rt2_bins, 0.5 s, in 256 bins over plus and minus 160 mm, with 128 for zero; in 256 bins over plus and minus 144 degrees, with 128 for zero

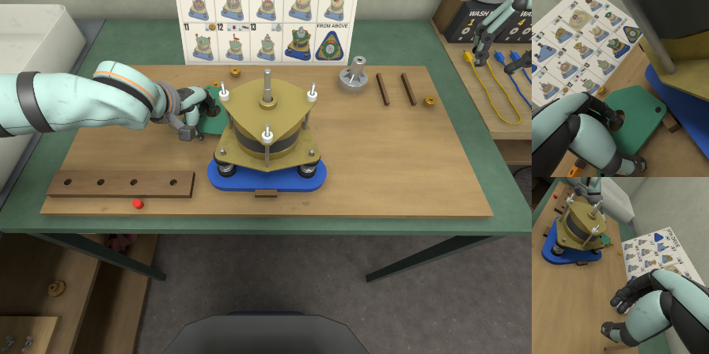R 496 -302 1026, 0 0 -100, 59 81 0, 21, tips 13 22 104, 20 56 105, 5 56 105. L 558 122 834, 7 -12 -99, -93 35 -11, 32, tips 13 -9 105, 13 -70 106, 5 -37 62. Base. Head 0 46. Camera 203 -1 1239, 49 0 -87, 0 -100 0

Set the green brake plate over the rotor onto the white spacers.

0 128 128 128 128 128 128 188 128 128 128 128 128 128 128 128 128 128 128 128 128 128 128 185 128 122 128 128 134 128 128 128 128 128 128 128 128 128
